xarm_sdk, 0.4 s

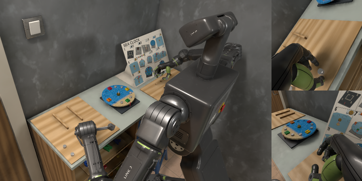R 374 -345 96, -20 61 -77, 91 40 9, 13, tips 17 27 107, 17 67 108, 6 43 74, -10 40 66, -21 39 60. L 371 250 27, 1 0 -100, -83 55 -1, 15, tips 15 -26 124, 15 -68 125, 6 -43 74, -10 -41 66, -22 -39 59. Base. Camera -164 679 864, 45 -65 -61, -77 -63 9
right.set_servo_cartesian([374.2, -344.9, 96.0, 173.5, -39.6, 117.9])
right.set_gripper_position(115)
right.move_thumb(16.9, 27.1, 106.5)
right.move_index(17.3, 66.8, 108.0)
right.move_middle(6.5, 43.4, 74.4)
right.move_ring(-9.9, 40.1, 66.1)
right.move_little(-21.5, 38.7, 59.9)
left.set_servo_cartesian([371.2, 250.1, 26.5, -179.6, 0.1, -123.4])
left.set_gripper_position(129)
left.move_thumb(14.9, -26.0, 123.9)
left.move_index(15.2, -68.2, 125.1)
left.move_middle(6.5, -43.1, 74.3)
left.move_ring(-10.1, -40.5, 65.9)
left.move_little(-21.5, -39.1, 59.5)
base.move(0.0, 0.0, 0.0)

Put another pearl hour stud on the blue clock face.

right.set_servo_cartesian([374.2, -344.8, 96.1, 173.6, -39.6, 117.8])
right.set_gripper_position(121)
right.move_thumb(17.0, 26.9, 106.6)
right.move_index(18.1, 66.5, 107.9)
right.move_middle(5.7, 43.8, 74.0)
right.move_ring(-10.0, 40.1, 65.9)
right.move_little(-21.2, 38.6, 60.0)
left.set_servo_cartesian([371.0, 250.4, 24.6, -179.7, 0.1, -123.4])
left.set_gripper_position(78)
left.move_thumb(14.9, -30.1, 123.9)
left.move_index(15.2, -64.2, 125.1)
left.move_middle(6.4, -43.2, 74.5)
left.move_ring(-10.2, -40.6, 65.4)
left.move_little(-21.6, -39.1, 59.9)
base.move(-0.1, 0.0, 0.0)
